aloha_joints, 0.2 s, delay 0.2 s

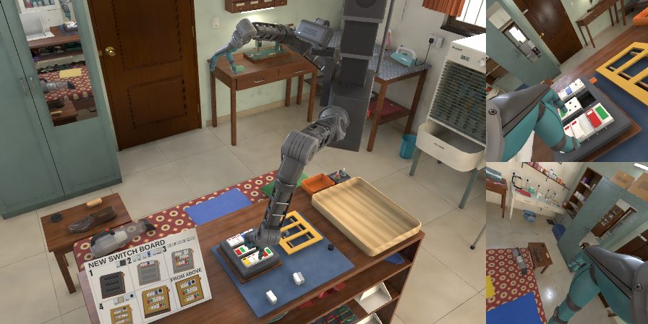R joints 123 8 -90 68 -93 88 -120, 586 39 652, 0 0 -100, 100 0 0, 96, tips 15 -12 123, 21 106 124, 4 106 125, -13 107 122. L joints -27 113 -54 95 43 41 25, 240 591 121, 1 1 -100, -77 64 0, 37, tips 14 -11 125, 15 -83 126, 6 -44 74, -10 -40 66. Torso joints 504. Base. Camera -79 1680 1380, 27 -77 -58, -94 -33 0
[-0.476, 1.980, -0.943, 1.661, 0.757, 0.723, 0.433, 0.38, 0.014, -0.011, 0.125, 0.015, -0.083, 0.126, 0.006, -0.044, 0.074, -0.010, -0.040, 0.066, 2.148, 0.146, -1.567, 1.192, -1.630, 1.539, -2.095, 1.00, 0.015, -0.012, 0.123, 0.021, 0.106, 0.124, 0.004, 0.106, 0.125, -0.013, 0.107, 0.122, 0.504, 0.000, 0.000, 0.000]

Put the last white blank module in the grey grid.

[-0.513, 1.824, -1.072, 1.325, 0.691, 0.976, 0.424, 0.40, 0.015, -0.010, 0.125, 0.015, -0.083, 0.126, 0.006, -0.044, 0.074, -0.010, -0.040, 0.066, 2.149, 0.146, -1.568, 1.192, -1.630, 1.539, -2.095, 1.00, 0.015, -0.012, 0.123, 0.021, 0.106, 0.124, 0.004, 0.106, 0.125, -0.013, 0.107, 0.122, 0.504, 0.000, 0.000, 0.000]
